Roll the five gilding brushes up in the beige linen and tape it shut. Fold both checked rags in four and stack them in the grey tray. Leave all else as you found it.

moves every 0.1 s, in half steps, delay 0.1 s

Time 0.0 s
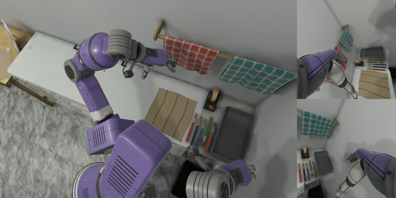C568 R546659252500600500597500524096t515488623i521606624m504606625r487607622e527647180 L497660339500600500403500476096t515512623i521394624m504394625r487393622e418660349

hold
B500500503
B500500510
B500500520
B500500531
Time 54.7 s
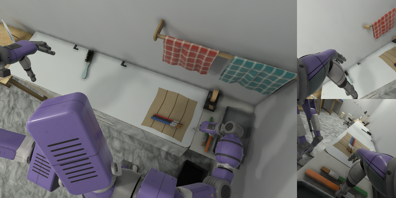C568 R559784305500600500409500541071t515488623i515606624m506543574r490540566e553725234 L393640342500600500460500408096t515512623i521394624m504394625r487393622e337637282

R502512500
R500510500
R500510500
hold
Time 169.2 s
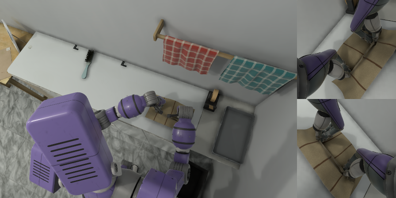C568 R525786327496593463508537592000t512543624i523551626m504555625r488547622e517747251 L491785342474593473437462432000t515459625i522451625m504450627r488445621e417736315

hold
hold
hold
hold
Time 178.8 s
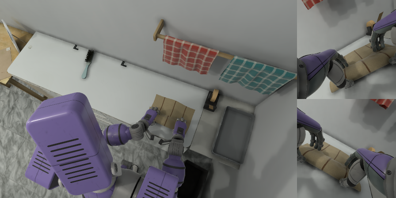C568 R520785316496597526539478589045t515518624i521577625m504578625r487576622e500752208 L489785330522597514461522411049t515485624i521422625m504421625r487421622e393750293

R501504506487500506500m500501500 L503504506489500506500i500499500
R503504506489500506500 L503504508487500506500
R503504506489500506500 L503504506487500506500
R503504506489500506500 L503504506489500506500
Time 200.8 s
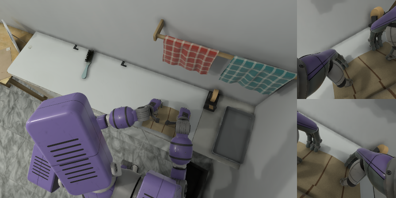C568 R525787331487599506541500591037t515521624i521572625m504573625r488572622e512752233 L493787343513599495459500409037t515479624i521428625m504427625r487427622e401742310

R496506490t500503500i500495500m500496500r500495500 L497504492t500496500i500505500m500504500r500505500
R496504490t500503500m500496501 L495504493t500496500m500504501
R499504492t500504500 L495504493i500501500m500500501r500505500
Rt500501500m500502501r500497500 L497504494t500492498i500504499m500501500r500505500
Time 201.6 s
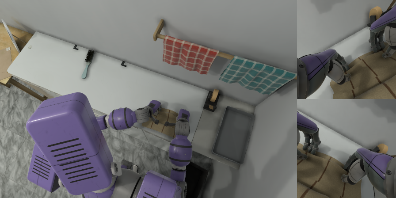C568 R524788329487599505540500591018t516531623i521562624m504566624r488563622e512752231 L492788341513599494459500409011t516463622i521439624m504434624r487437621e401742309

Rm500502502r500504500 Lt499503501i500499500r500503500
Rm500503502r499506500 Lt499505502i500498501m500501501
Rr500504500 Lt499505502r500502500
Rm500503502r500501500
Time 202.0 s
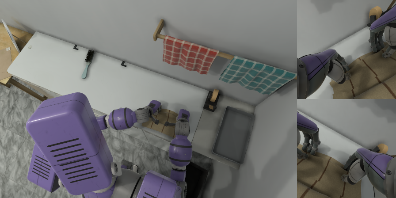C568 R524787329487599505540501591022t515528624i521566625m504565624r487567622e512752231 L492788341513599494459500409011t515464623i521440624m504437624r487440621e401742309

Rm500504502 Lr500502500
Rt500504500i500496500m500499501r500496500 Lt500498500i500501500m500501501
R500506498t500505500i500495500m500497501r500495500 L498504498t501493498i500504499m500502500
R499504496i500495500r500495500 L497504496t501489496i500507498m500504499
R499504494t500504500i500495500m500497501r500495500 L497506496t501490496m500504499r500501500
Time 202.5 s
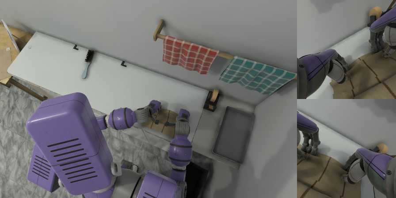C568 R524787329487599505540500591016t515531624i521562625m504562624r488564622e512752231 L492788341513599494459500409007t516462623i521442624m504438624r487442621e400742309

Rt500504500i500495500m500497501r500495500 L497504496
R499504496t500504500i500495500m500497501r500495500 Lt500496499
R499506496t500504500i500494500m500497501r500495500 L498504498
Rt500504500i500494500m500496501r500495500 Li499503499r500500501
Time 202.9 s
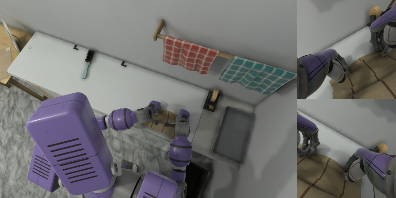C568 R524787328487599505540501591007t515535624i521557626m504558625r488558622e512752230 L492788340513599494459499409000t516457621i521444623m504442623r487444621e400743309

R500504498t500504500i500494500m500497501r500495500 Lt501496499i499504499m500501500
Rt500504500i500494499m499497501r500495500 Lr500500501
Rt500505500i500494498m499497501r500495500
Rt500507500m500496501r500495500 Lt501495499i500505499r500500501
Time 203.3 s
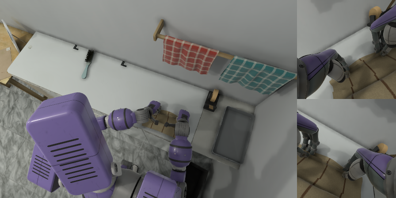C568 R524787328487599505540501591000t515537625i521551626m504551625r487551622e512752230 L492788340513599494459499409000t515457621i521444624m504442623r488445621e400743309

Rt500502499m500496500
R500506498t501508497i500495498m500500499 Lt501495498m500501500
Rt501514495i499491497m500498499 Lt501494498i500506498m500502500r500501500
Rt502520493i499489496m501498498
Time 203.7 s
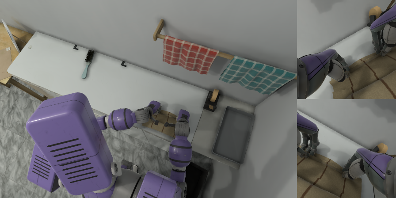C568 R524787328487599505540501591000t515538625i521550626m504549624r487547622e512753230 L492788340513599494459499409000t515457622i521444624m504443623r488446621e400743309

hold
hold
Rm500497499
Li499507498m500501500
R502500502502500500500 L500500502500498500500
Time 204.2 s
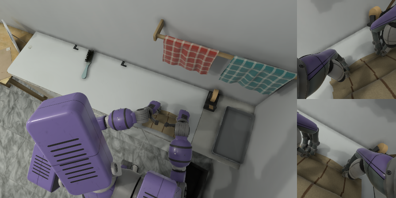C568 R524787328487599505540501591000t515538625i522550625m504549624r488547622e512752230 L492788340513599494459499409000t516457622i521444625m504444623r488447621e400743309

R503496504 L501496504502498500500t501493497
R505490505504500497500 L501490508504500499500t501493498
R505486507508500497500 L502486510506500497500t500497499i500504499m500499501r500501500
R505484505510502496500 L502484510508500497500t500500501i500502499
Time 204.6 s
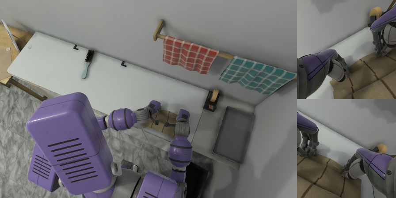C568 R524786329488599507540498591000t515539625i522550625m504549624r488547622e512752230 L492786341513599496460501409000t515457622i521444625m504445623r488447621e400742309

R503484506510502496500 L503484508510500496500i500503499
R503484508510500496500 L503484508511500494500t500499500
R503484506509500494500 L501486506511500494500r500501500
R500484500511500494500 L500484502511500496500t500498499i500503499m500501500
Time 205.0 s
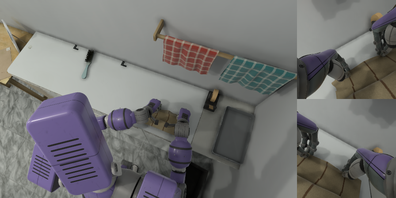C568 R525782331491599515541490591000t515539625i522550625m504549624r487547622e511753228 L493783343517599503460510409000t515458623i521445625m504444624r488448621e399743309

R497484494511500496500 L497484496510500496500
R496484490510500496500 L496484490510500496500
R496486489508500497500 L496488487508500497500
R496490487506500497500 L493490485506500497500
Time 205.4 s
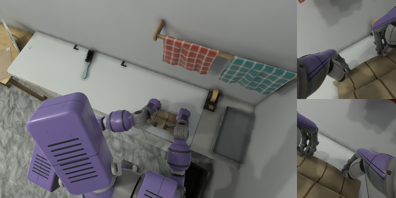C568 R525778330494597522540482590000t515539625i522550625m504549624r487547622e510753224 L492779342520597511460518410000t515459623i521445625m504445624r488449621e397743307

R493490485506500497500 L493490485506500497500
R493490483506500497500 L493492485506500497500
R493494483506500497500 L493494483506500497500
R493494483508500497500 L491494483508500497500
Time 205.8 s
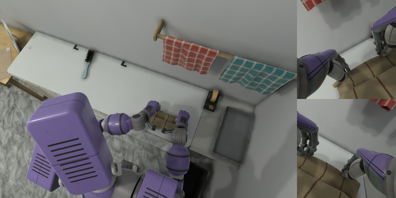C568 R523776326497596527540477589000t515539625i522549625m504549624r487547622e508753219 L491777339522596515461523411000t515459623i521445625m504445624r488449621e395745305

R493496483508500497500 L491494483508500497500e489502494
R493496483506500497500 L493496483506500497500e489502496
R493496483506500497500 L493496483506500497500
R491498481506500499500 L491498483506500499500
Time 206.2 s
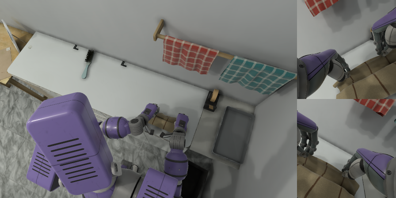C568 R522775323499595531539471587000t515539625i522549625m504549624r487547622e505753213 L489776335524595520461528412000t515459623i521445625m504445624r488449621e392745303

R491498481508500499500 L491498483508500499500
R493500481508500497500 L493500481508500497500
R493500481506500497500 L493502481506500497500
R491502483506500497500 L493504483506500497500
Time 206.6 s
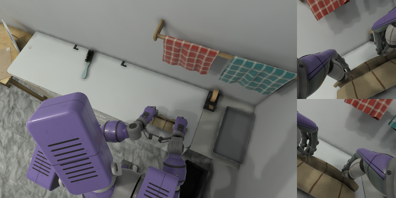C568 R520774319501593537539466586000t515539625i522549625m504549624r487547622e503752206 L488775331526593525462534414000t515459623i521445625m504445624r488449621e389747300

R491506483506500497500 L493504483506500497500
R493508483506500497500 L491506483506500497500
R493508483506500497500 L491510483506500497500
R493510483506500497500 L493512483506500497500
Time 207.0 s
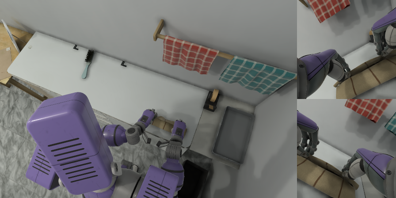C568 R518776315503591540538462584000t515539625i522549625m504549624r487547622e499750201 L486776328528591529463538415000t515459623i521445625m504445624r488449621e387748296

R494510487506500499500 L494510487506500499500
R494510489504500499500 L494508491504500499500
R497506492 L497508492
hold
